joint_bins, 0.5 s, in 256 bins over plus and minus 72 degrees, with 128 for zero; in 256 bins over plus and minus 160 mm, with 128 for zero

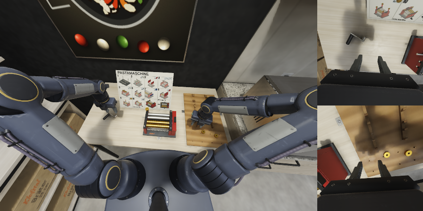R joints 50 26 43 129 -58 45 60, 328 -275 945, -1 1 -100, -37 -93 0, 46. L joints -3 24 -12 107 -20 48 -4, 432 282 1003, 0 0 -100, -14 -99 0, 46. Torso joints 593. Base. Head -3 55. Camera 45 -5 1596, 57 -3 -82, -6 -100 0

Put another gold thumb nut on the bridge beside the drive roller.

147 131 119 128 116 116 107 107 128 128 128 128 128 128 128 107 128 128 128 128 128 128
